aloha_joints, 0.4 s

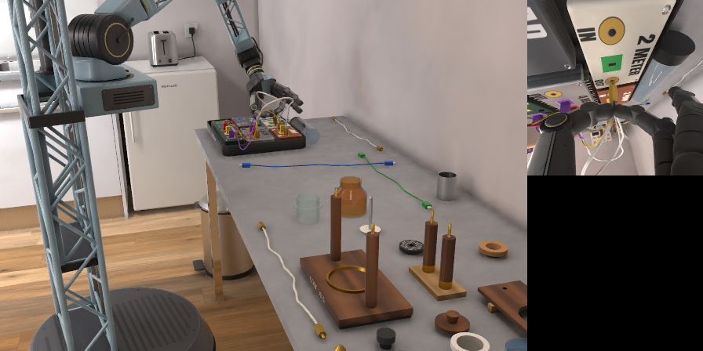R joints -31 60 3 86 -44 68 82, 696 215 94, 4 -70 -71, 94 -21 26, 0, tips 0 -14 159, 30 97 175, 0 7 161, -30 97 175. Torso joints 574. Base. Camera -250 -1659 599, 41 85 -33, 90 -44 -3
[-0.544, 1.044, 0.053, 1.503, -0.767, 1.192, 1.425, 0.00, 0.000, -0.014, 0.159, 0.030, 0.097, 0.175, 0.000, 0.007, 0.161, -0.030, 0.097, 0.175, 0.574, 0.000, 0.000, 0.000]

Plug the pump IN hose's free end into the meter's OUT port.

[-0.526, 1.039, 0.070, 1.490, -0.758, 1.172, 1.393, 0.00, 0.000, -0.008, 0.156, 0.030, 0.097, 0.175, 0.000, -0.002, 0.156, -0.030, 0.096, 0.175, 0.574, 0.000, 0.000, 0.000]
